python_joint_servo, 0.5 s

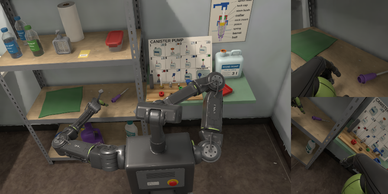R joints 126 15 -79 131 -84 98 -64, 280 3 809, 0 0 -100, 100 0 0, 96, tips 15 -12 123, 21 106 124, 4 106 125, -13 107 122, -28 104 102. L joints 65 63 -66 96 39 -52 110, 629 356 665, 54 -44 -72, -63 -78 1, 30, tips 15 -16 124, 15 -77 125, 6 -44 74, -10 -40 66, -21 -39 60. Torso joints 90. Base. Camera -606 -2 1742, 76 4 -65, -2 -100 -9
right.servo_j([2.196, 0.264, -1.383, 2.285, -1.468, 1.718, -1.112])
right.gripper.move(0.096)
right.move_thumb(0.015, -0.012, 0.123)
right.move_index(0.021, 0.106, 0.124)
right.move_middle(0.004, 0.106, 0.125)
right.move_ring(-0.013, 0.107, 0.122)
right.move_little(-0.028, 0.104, 0.102)
left.servo_j([1.129, 1.107, -1.148, 1.675, 0.683, -0.906, 1.923])
left.gripper.move(0.030)
left.move_thumb(0.015, -0.016, 0.124)
left.move_index(0.015, -0.077, 0.125)
left.move_middle(0.006, -0.044, 0.074)
left.move_ring(-0.010, -0.040, 0.066)
left.move_little(-0.021, -0.039, 0.060)
torso.move(0.090)
base.move(0.000, 0.000, 0.000)

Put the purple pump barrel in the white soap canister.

right.servo_j([2.196, 0.263, -1.383, 2.284, -1.467, 1.718, -1.112])
left.servo_j([1.142, 0.779, -1.156, 1.263, 0.516, -0.800, 2.001])
left.move_index(0.015, -0.078, 0.125)
left.move_middle(0.006, -0.043, 0.075)
left.move_little(-0.021, -0.039, 0.059)
